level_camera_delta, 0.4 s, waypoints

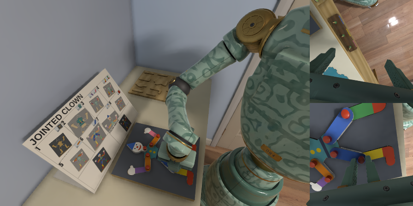R 75 554 245, 2 100 7, 94 0 -34, 19. L 215 425 3, 0 100 0, 53 0 -85, 110. Base. Camera 603, 1 69 72, 100 -1 0

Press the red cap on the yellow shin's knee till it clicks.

R500494501500499500500 L500500500 B500500500
